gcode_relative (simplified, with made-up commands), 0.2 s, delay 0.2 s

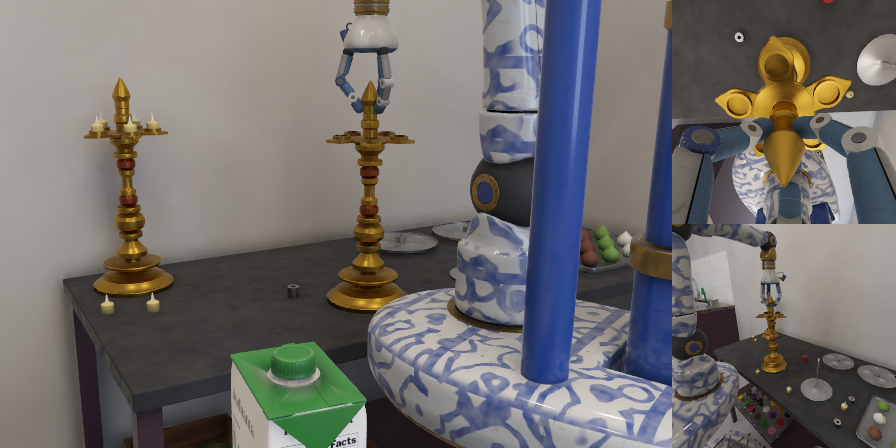R 398 -136 351, 0 0 -100, -80 -59 0, 19, tips 0 -18 145, 16 7 145, -10 14 145. Base. Camera -339 850 443, 62 -75 -24, -77 -64 0

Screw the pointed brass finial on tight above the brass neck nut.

G91 G1 X0.0 Y0.0 Z0.0 A0.0 B0.0 C-0.9 S3.4
M100 (index) 1.7 1.4 0.8
M100 (middle) -0.8 -1.2 -0.6
